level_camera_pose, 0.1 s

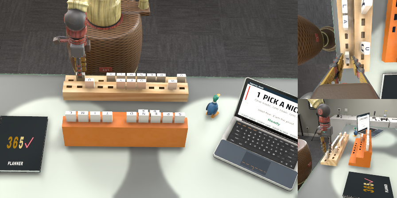R -216 1506 1391, 0 100 0, 2 0 -100, 28. Camera 1590, 3 77 64, 100 -4 0
R446877598500600500502500400028

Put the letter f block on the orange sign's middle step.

R446881598499600500502500400008
